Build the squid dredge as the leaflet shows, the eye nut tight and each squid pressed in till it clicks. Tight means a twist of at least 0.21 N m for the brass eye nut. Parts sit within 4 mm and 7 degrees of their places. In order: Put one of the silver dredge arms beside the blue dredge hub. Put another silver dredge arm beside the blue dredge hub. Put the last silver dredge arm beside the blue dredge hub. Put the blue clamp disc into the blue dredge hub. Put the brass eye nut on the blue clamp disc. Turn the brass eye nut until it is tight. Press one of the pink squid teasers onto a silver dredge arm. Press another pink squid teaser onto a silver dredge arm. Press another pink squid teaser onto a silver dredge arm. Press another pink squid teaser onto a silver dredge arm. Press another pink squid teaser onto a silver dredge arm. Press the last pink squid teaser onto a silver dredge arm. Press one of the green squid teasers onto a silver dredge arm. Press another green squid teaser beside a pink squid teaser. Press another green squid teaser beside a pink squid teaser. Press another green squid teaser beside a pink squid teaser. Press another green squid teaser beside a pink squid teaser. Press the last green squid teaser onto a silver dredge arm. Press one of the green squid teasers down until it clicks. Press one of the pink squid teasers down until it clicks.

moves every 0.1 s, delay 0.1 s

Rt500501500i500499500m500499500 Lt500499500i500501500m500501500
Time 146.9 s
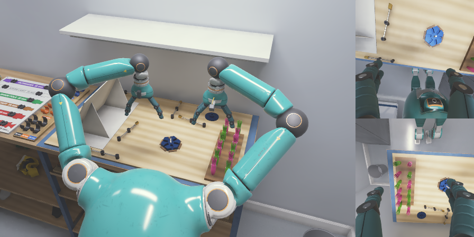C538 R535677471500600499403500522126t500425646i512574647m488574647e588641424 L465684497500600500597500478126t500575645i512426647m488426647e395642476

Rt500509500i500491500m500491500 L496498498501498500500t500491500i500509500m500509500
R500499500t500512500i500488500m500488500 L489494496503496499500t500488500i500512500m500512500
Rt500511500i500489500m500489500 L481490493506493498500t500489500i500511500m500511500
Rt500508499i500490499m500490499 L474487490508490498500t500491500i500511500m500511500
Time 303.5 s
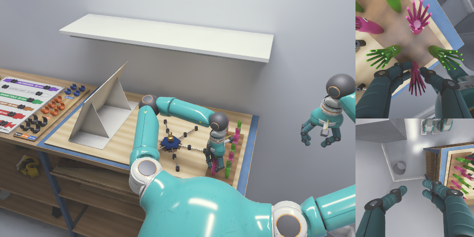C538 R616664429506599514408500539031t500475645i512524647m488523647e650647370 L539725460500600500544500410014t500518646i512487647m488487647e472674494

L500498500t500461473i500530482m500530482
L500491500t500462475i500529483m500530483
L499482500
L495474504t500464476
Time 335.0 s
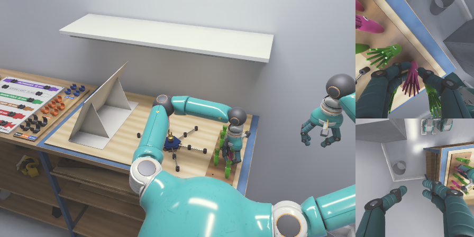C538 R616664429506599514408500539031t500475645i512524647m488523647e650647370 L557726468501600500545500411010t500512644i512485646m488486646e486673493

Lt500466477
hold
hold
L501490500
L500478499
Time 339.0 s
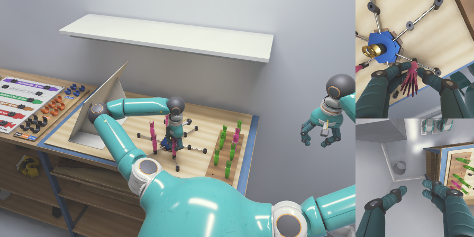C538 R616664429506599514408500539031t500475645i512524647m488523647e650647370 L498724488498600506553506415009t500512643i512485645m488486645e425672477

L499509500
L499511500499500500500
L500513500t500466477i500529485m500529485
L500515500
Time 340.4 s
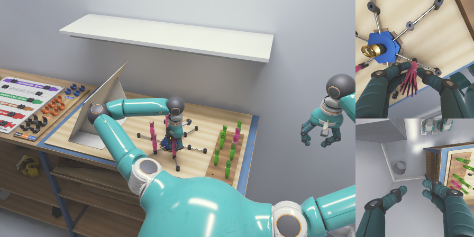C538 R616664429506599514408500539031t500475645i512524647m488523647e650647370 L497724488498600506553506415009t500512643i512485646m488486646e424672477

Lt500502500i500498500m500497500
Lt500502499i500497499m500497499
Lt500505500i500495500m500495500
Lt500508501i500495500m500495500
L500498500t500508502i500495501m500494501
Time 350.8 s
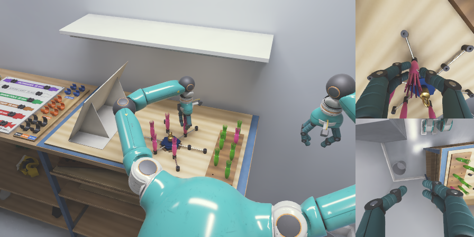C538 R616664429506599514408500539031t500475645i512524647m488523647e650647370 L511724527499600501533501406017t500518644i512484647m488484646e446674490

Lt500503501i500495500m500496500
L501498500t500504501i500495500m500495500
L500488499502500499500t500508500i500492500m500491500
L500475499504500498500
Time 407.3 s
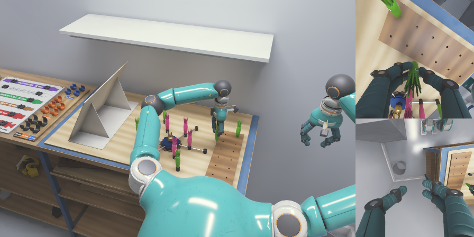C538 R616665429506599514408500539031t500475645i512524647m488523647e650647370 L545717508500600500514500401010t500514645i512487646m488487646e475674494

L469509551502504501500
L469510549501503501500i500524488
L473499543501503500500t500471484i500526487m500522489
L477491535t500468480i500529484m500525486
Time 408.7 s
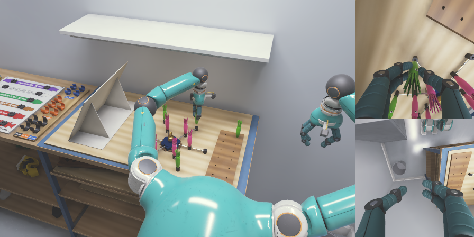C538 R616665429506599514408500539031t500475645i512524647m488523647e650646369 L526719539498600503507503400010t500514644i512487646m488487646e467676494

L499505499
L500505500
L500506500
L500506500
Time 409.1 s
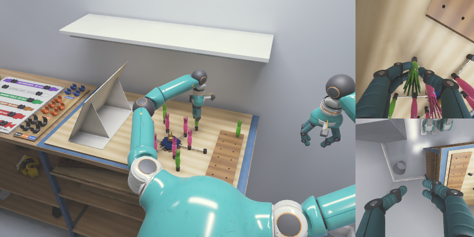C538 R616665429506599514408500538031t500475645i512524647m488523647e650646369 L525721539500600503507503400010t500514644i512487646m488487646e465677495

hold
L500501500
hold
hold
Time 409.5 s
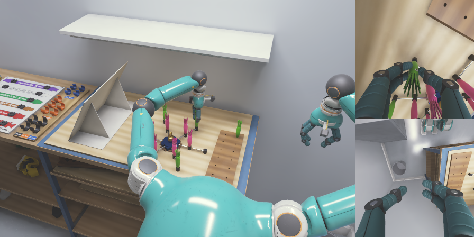C538 R616665429506599514408500539031t500475645i512524647m488523647e650646369 L525723539500600503507503400010t500514644i512487646m488487646e465678495

L500501500
L500504500
L500506500
L499506500
L499508501t500471483i500528485m500524488
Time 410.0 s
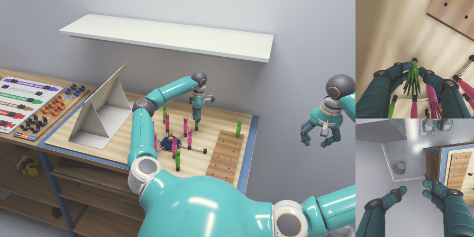C538 R616665429506599514408500538031t500475645i512524647m488523647e650646369 L525724539500600503507503400010t500514644i512487646m488487646e465678495

L500511501t500467480i500531482m500527486
L500513500t500464477i500534480m500529484
L499515500t500464475i500532482
L499517501
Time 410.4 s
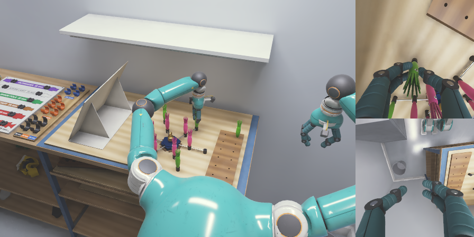C538 R616665428506599514408500538031t500475645i512524647m488523647e650646369 L526724539501600504507504400009t500514644i512488646m488487646e465679495

L499519501
L499519501499500501500
L500501502500500500500
L500501501499500501500
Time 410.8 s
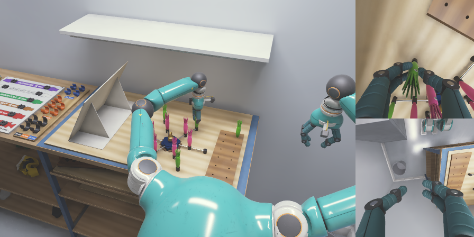C538 R616665428506599515408500538031t500475645i512524647m488523647e650646369 L526724539501600505507504400009t500513643i512487646m488487645e464679495

hold
hold
hold
L500502501
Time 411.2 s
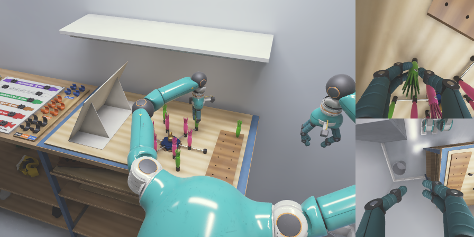C538 R616665429506599514408500539031t500475645i512524647m488523647e650646369 L526724539501600504507504400009t500513643i512487646m488487646e465679495

R500501501 Lt500469481i500528486m500525487
L500502500t500486494i500512496m500511496
Lt500501500i500500501m500499500
L499501500499500501500t500502500i500498500m500498500
Lt500502500i500497500m500497500
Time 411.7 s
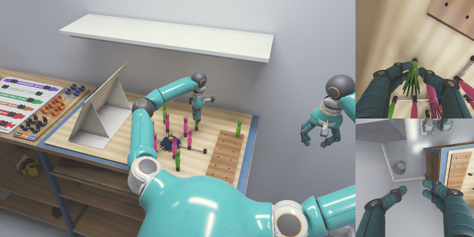C538 R616665429506599514408500538031t500475645i512524647m488523647e650646369 L526724539501600504507504400011t500515644i512487647m488487646e464679495

L500502500t500503500i500497500m500496500
Li500497500
Lt500503500m500497500
Lt500500499i500499499m500499499
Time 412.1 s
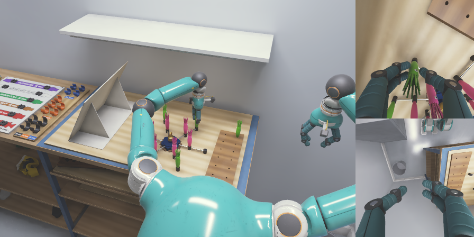C538 R616665429506599514408500539031t500475645i512524647m488523647e650646369 L525725539500600503507503400019t500519644i512483647m488482646e465679495

L500494500503500499500t500510500i500488499m500490500
L500486499506500498500t500510501i500488500m500489501
L500478499509500496500t500510502
L500473499512500495500
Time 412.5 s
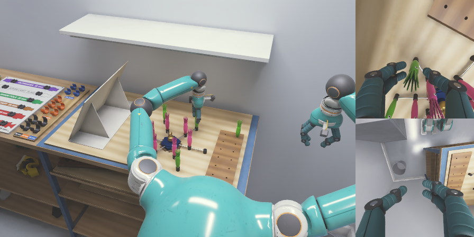C538 R616665429506599514408500539031t500475645i512524647m488523647e650646369 L525720539502600509507509401037t500527644i512473646m488474646e463677494

L499468498514500495500m500498500
L501465497515500495500
L516475488510502497500t500501500
L535492476503505500500
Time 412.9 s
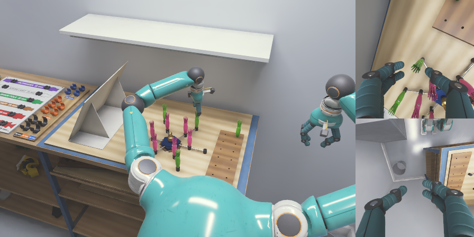C538 R616665429506599514408500538031t500475645i512524647m488523647e650646369 L526706538509595530509529405042t500530646i512470647m488471647e455672492

L550502474499505502500
L555507478498504502500
L557509480497503502500
L556510481496503502500
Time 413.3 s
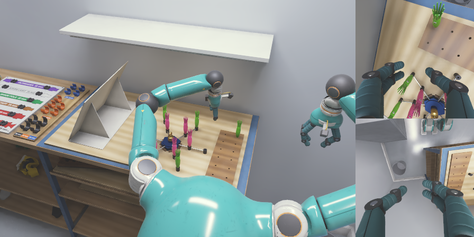C538 R616665429506599514408500539031t500475645i512524647m488523647e650646369 L548707528509595528501528404043t500531646i512470647m488471647e469671494

L552506485497502501500
L546503490497502501500
L536502494496503501500
L526504496496503502500
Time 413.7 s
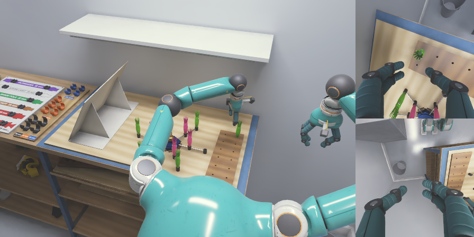C538 R616665429506599514408500539031t500475645i512524647m488523647e650646369 L569710522507597522497522403043t500531646i512470647m488471647e492671491

L514503498498502501500
L505501499
hold
L500500500500500500500
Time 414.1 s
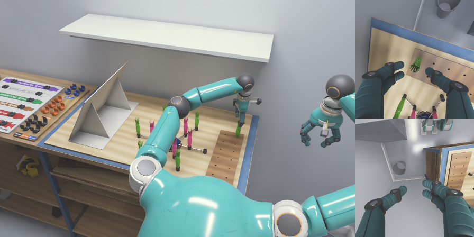C538 R616665429506599514408500538031t500475645i512524647m488523647e650646369 L575711521507598519495520402043t500531646i512470647m488471647e501672489

hold
hold
L500507500498500501500t500497500i500502500m500503500
L500515500497500501500t500495500i500505500m500505500
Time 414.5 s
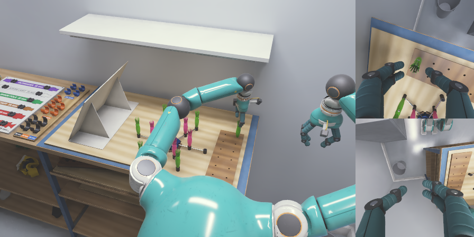C538 R616665429506599514408500539031t500475645i512524647m488523647e650646369 L575711521506598519495519402043t500531646i512470647m488471647e501672489

L501524500496500501500t500495500m500505500
L501529500495500502500t500495500i500505500m500505500
L500527500495500502500t500495500i500505500m500505500
L500519501496500501500t500495500i500505500m500505500
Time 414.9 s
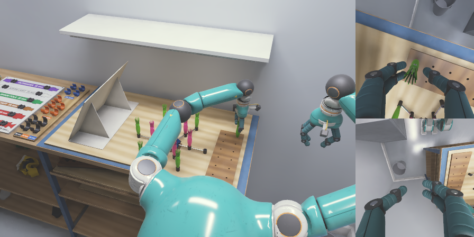C538 R616665429506599514408500539031t500475645i512524647m488523647e650646369 L575722521504599512494512401032t500525646i512476647m488476647e503677489

L500510501t500495500i500505500m500505500
Lt500495500i500505500m500505500
Lt500495500i500505500m500505500
Lt500495500i500505500m500505500
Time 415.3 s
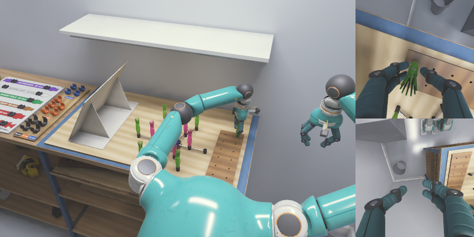C538 R616665429506599514408500539031t500475645i512524647m488523647e650646369 L575725521503600509494510401020t500519646i512481647m488482647e504679489

Lt500495500i500505500m500505500
Lt500497500i500505500m500505500
Lt500493497i500505498m500506498
L500501500t500477488i500517492m500517492
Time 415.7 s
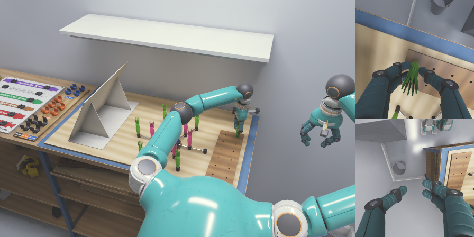C538 R616665429506599514408500539031t500475645i512524647m488523647e650646369 L575725521503599510494510401014t500516646i512485647m488485647e504679489

Lt500465477i500527486m500528485
Lt500462473i500530483m500530482
L500498500t500463474m500530483
L500491500t500464475
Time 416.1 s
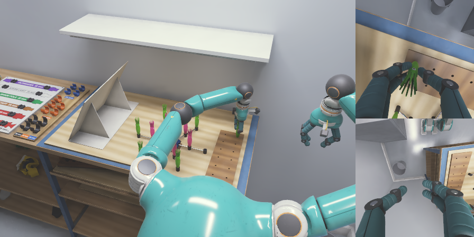C538 R616665429506599514408500539031t500475645i512524647m488523647e650646369 L575726521503599510494510401009t500513644i512486646m488487646e504680489

L499483499t500465476i500530483
L496481496
L490484492
L476493484499499500500
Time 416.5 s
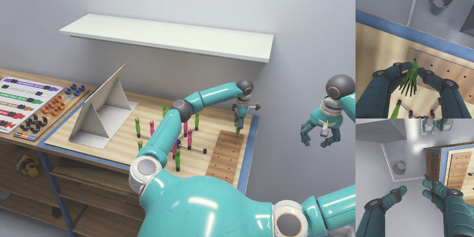C538 R616665429506599514408500539031t500475645i512524647m488523647e650646369 L574719520503599510494510401009t500513644i512486646m488487646e504676489

L463500477499498500500
L454499474499497500500
L451494473498497500500e449496508
L451492473498497501500e450492503
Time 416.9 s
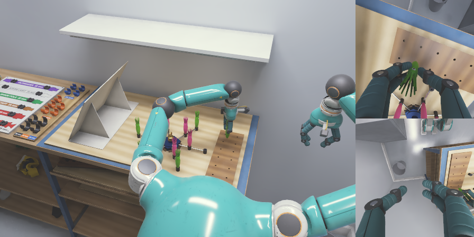C538 R616665429505599514408500538031t500475645i512524647m488523647e650646369 L557717510503599509497510400009t500513644i512486646m488487646e486676494

L453493473498498501500
L457496476498498501500
L464500480498498501500
L477507487
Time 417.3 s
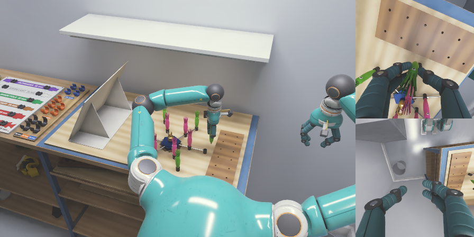C538 R616665429505599514408500538031t500475645i512524647m488523647e650646369 L538715499502600508501508400009t500513644i512486646m488487646e465674494

L488513493
L496510497
hold
hold
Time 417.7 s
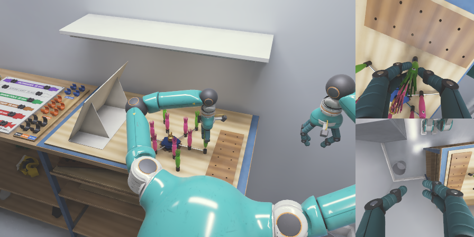C538 R616665429506599514408500539031t500475645i512524647m488523647e650646369 L533719496502600507501507400009t500513644i512486646m488487646e458676493

L500500500
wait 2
L500501500501499500500
L500503501503500500500
L500504501504500500500
L500504500
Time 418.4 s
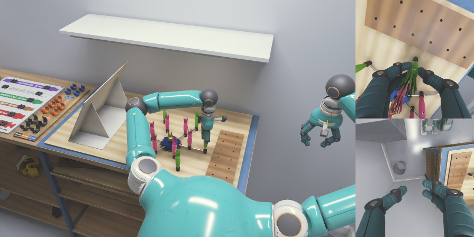C538 R616665429506599514408500539031t500475645i512524647m488523647e650646369 L533720496502600509501509400009t500513644i512486646m488487646e458676493

L500503500
L500504500
L500505500
L500506500
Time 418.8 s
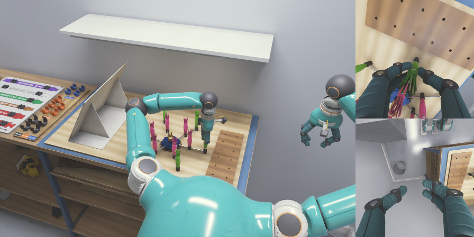C538 R616665429506599514408500538031t500475645i512524647m488523647e650646369 L533721496502599511502511401009t500513644i512486646m488487646e458676493

L500505500
hold
hold
hold
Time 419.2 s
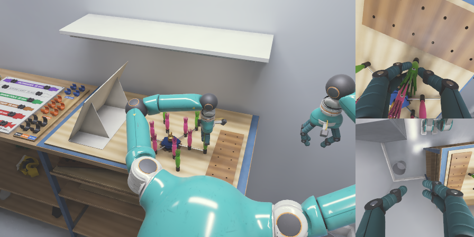C538 R616665429506599514408500539031t500475645i512524647m488523647e650646369 L533723496502599511502511401009t500513644i512486646m488487646e458677493

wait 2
L500501501
L500503501
L500505500t500465478i500531483m500531483
L500506500
L500507500
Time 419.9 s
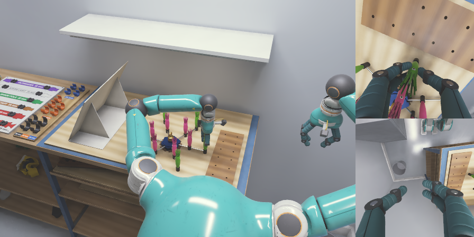C538 R616665429506599514408500539031t500475645i512524647m488523647e650646369 L533724497502599511502511401009t500513644i512486646m488487646e458678494

L500509500
L500512501
L500514501t500464476i500530484m500530484
L499516500
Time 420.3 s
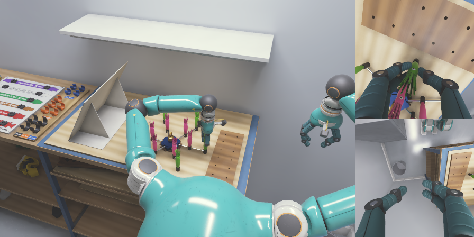C538 R616665429506599514408500538031t500475645i512524647m488523647e650646369 L533724497502599512502512401009t500513644i512486646m488487646e458678494

L499518501
L500501502500500500500
L500500501499500501500
hold
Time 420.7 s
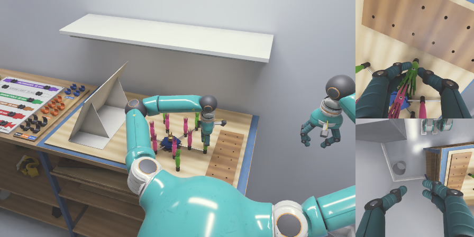C538 R616665429506599514408500539031t500475645i512524647m488523647e650646369 L533724497502599512502512401009t500512644i512486646m488487646e458678494

L500502500
hold
hold
L500501500t500467479i500528486m500528486
Lt500484493i500513495m500513495
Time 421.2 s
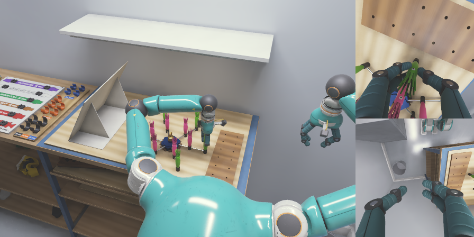C538 R616665429506599514408500539031t500475645i512524647m488523647e650646369 L533724497502599512502512401009t500512644i512486646m488487646e458678494

Lt500501500i500500501m500500501
Lt500502500i500499500m500498500
L500501501t500502500i500498500m500497500
Lt500503499i500496499m500496499
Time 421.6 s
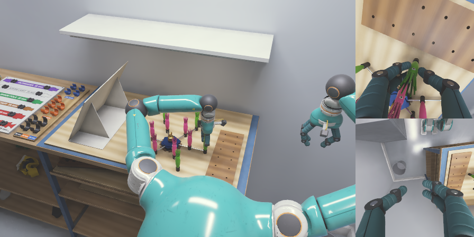C538 R616665429506599514408500538031t500475645i512524647m488523647e650646369 L533724497502599512502512401013t500515644i512485647m488485647e458678494

hold
Lt500503500i500496500m500497500
Lt500506500i500494500m500494500
Lt500511502i500490501m500489501
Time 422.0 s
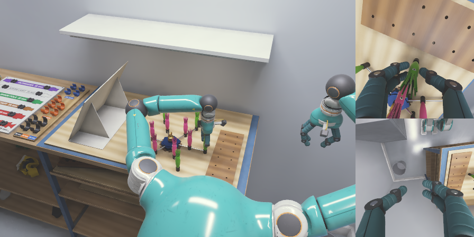C538 R616665429506599514408500539031t500475645i512524647m488523647e650646369 L533724497502599512502511401020t500518644i512481646m488481646e458678494

Lt500511501
Lt500508501
Li500497500m500497500
hold
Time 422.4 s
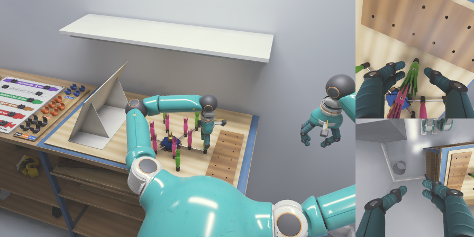C538 R616665429506599514408500539031t500475645i512524647m488523647e650646369 L533724497502599512502511401040t500529645i512472647m488472647e458678494

L500497500
L500486500
L500474500
L500463500
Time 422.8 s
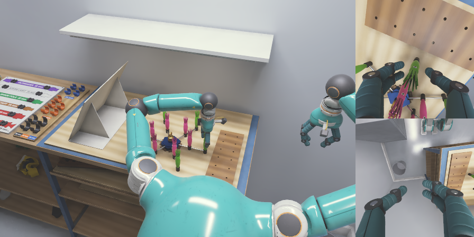C538 R616665429506599514408500539031t500475645i512524647m488523647e650646369 L533720497502599512502512401042t500530645i512471647m488471647e458677493

L496460504500497500500e499474494
L485468516501489498500e485475491
L473480529502480496500e473486490
L464494537502473495500e466498490
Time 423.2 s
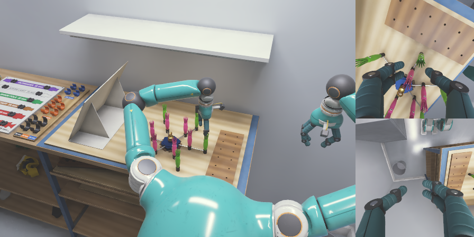C538 R616665429505599514408500539031t500475645i512524647m488523647e650646369 L529705501503599513513512402042t500530645i512471647m488471647e456668491

L460502541503470494500e464503489
L459502543503470493500
R500500500 L459499543503470493500
L459498543503470493500
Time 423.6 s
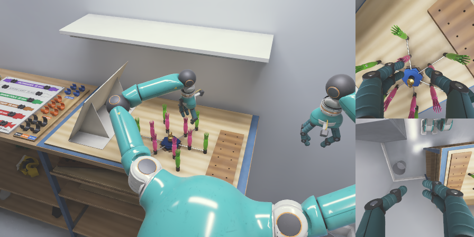C538 R616665429506599514408500538031t500475645i512524647m488523647e650646369 L511705519506598518555512418042t500530645i512471647m488471647e441668486

L461498544503470492500
L461500544502470491500
L464502542502471491500
L470506539502474493500
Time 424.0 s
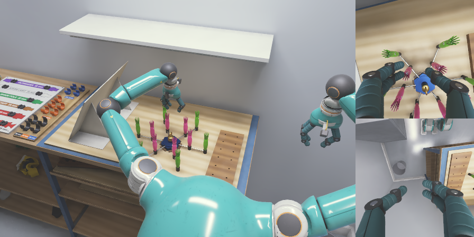C538 R616665429506599514408500538031t500475645i512524647m488523647e650646369 L494704539509597524587504451042t500530645i512471647m488471647e432670482

L479508534501479494500
L488509527500484495500
L494507520500489496500
L498504510501494498500
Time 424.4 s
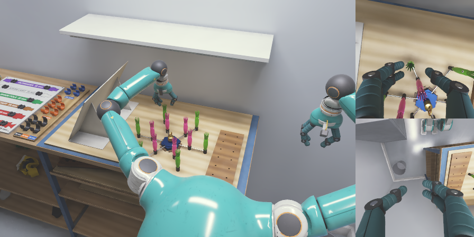C538 R616665429506599514408500539031t500475645i512524647m488523647e650646369 L486708553510596527598496479043t500530645i512471647m488471647e432672482

hold
hold
hold
hold
Re500505503 L499508499495500502500t500496501i500505500m500505500e507507505
